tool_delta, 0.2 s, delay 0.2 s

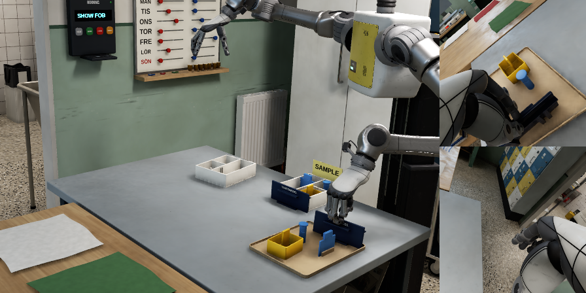R -24 267 2067, 0 100 0, -99 0 -15, 104, tips 9 -10 133, 25 112 135, 7 113 135, -11 113 131. L 342 609 1347, 6 100 5, 77 -7 63, 0, tips 17 -43 134, 23 -60 132, 5 -58 131, -11 -43 71. Base. Camera 676, 1 29 96, 100 -3 0

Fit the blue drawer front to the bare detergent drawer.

R500500500 L500500494t506471487i499514493m500515490r500500500 B500500500
